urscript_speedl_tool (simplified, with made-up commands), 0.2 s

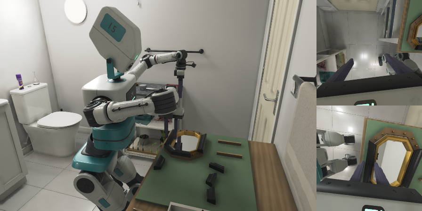R 64 589 1061, 1 100 -1, 96 -1 -30, 38. L 147 460 1431, 0 100 0, -13 0 -99, 124. Base. Camera 642, 0 36 93, 100 1 0

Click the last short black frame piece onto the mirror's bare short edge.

right: speedl(in_tool([-0.021, 0.000, -0.083, 0.00, 0.00, 0.00]), a=5)
right: rq_move(172)
left: speedl(in_tool([0.000, 0.000, 0.000, 0.00, 0.00, 0.00]), a=5)
left: rq_move(8)
set_base([0.000, 0.000, 0.00])
